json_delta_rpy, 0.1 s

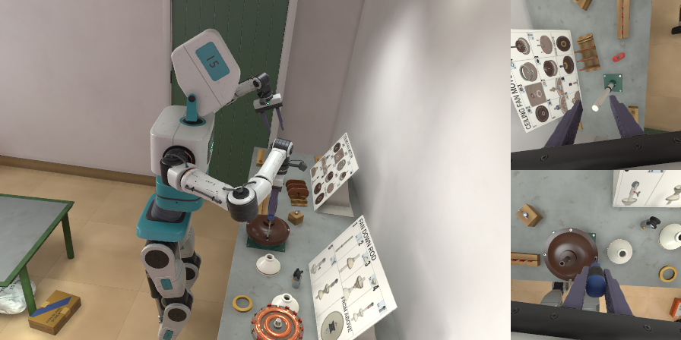R 408 -171 209, 0 0 -100, -15 -99 0, 29. L 423 353 320, 39 11 -91, -92 2 -39, 55. Base. Camera 268 -1362 1024, 4 88 -48, 99 1 11

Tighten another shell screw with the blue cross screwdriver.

{"right": {"position": {"x": 0.1, "y": -0.2, "z": -1.9}, "rotation": {"roll": -0.1, "pitch": 0.0, "yaw": -5.7}, "grip": 0.00}}
